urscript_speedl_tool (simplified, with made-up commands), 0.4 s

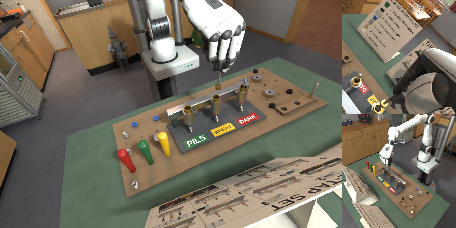R 107 259 439, 1 100 0, 67 -1 -74, 0, tips 21 55 177, 23 79 178, 9 63 94, -14 59 84, -31 58 76. Base. Camera 518, -10 70 71, 99 14 0

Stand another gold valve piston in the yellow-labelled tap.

speedl(in_tool([-0.007, -0.005, 0.037, 0.00, 0.00, 0.00]), a=5)
rq_move(255)
set_thumb([0.000, 0.000, 0.000])
set_index([0.000, 0.000, 0.000])
set_middle([0.000, 0.000, 0.000])
set_ring([0.000, 0.000, 0.000])
set_little([0.000, 0.000, 0.000])
set_base([0.000, 0.000, 0.000])
